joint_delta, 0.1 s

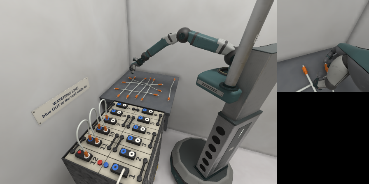R joints -32 68 61 9 46, 696 444 944, -4 49 -87, 100 -5 -7, 18, tips 17 23 106, 17 70 108, 6 43 74. Torso joints 744. Base. Camera -408 858 1479, 77 -35 -54, -42 -91 -1

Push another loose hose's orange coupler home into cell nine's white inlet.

R489584447394563501t500500500i500500500m500500500 B500500500
